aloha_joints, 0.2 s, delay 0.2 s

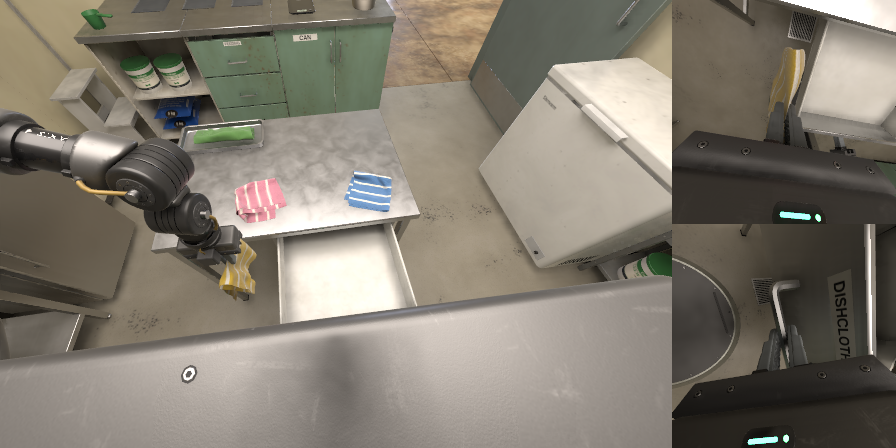R joints 1 19 -117 94 81 -37 -56, 157 -67 727, 65 28 -71, 74 2 68, 12. L joints 96 32 -116 136 -70 -13 11, 358 224 992, 0 0 -100, 0 -100 0, 4. Torso joints 856. Base. Head -7 60. Camera 117 -8 1535, 49 -6 -87, -12 -99 0
[1.668, 0.562, -2.028, 2.382, -1.223, -0.229, 0.190, 0.03, 0.019, 0.338, -2.037, 1.636, 1.414, -0.644, -0.981, 0.11, 0.856, 0.000, 0.000, 0.000, -0.122, 1.050]

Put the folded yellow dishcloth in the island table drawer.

[1.668, 0.562, -2.028, 2.384, -1.223, -0.230, 0.191, 0.03, -0.006, 0.335, -2.041, 1.629, 1.428, -0.627, -0.990, 0.05, 0.856, 0.000, 0.000, 0.000, -0.121, 1.050]
